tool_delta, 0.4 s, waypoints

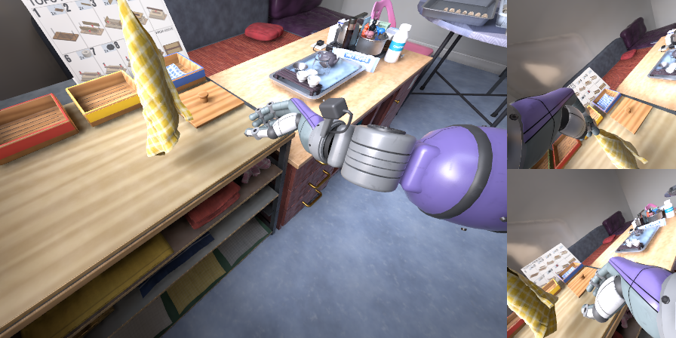R 2 268 335, -88 42 23, 26 0 97, 25, tips 15 27 124, 21 66 125, 4 67 126, -12 67 121. L -172 57 364, -5 99 13, 37 14 -92, 0, tips 12 -57 118, 20 -39 121, 3 -47 126, -12 -47 122. Base. Head 0 50. Camera 434, 0 77 64, 100 0 0

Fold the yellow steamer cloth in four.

R500500500500500500501t500499500i500500500m500500500r500500500 L500500500t509475483i498515491m503513492r500500500 B500500500 E500500
